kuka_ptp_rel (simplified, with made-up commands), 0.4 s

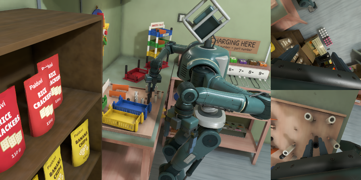R joints 79 53 -100 131 -113 88 145, 335 -209 888, 8 -14 -99, -90 -43 -1, 19. L joints 89 136 -78 119 -83 100 -143, 121 559 1044, 1 0 -100, -79 61 -1, 110. Torso joints 415. Base. Camera 156 1295 1580, 17 -89 -42, -97 -22 7

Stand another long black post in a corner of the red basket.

R: PTP_REL {A1 5.80, A2 2.14, A3 3.10, A4 1.71, A5 7.61, A6 3.33, A7 -1.64}
R: GRIP(7.0)
L: PTP_REL {A1 0.04, A2 0.07, A3 -0.24, A4 0.11, A5 -0.13, A6 -0.19, A7 0.01}
SET_torso({t1 1.4})
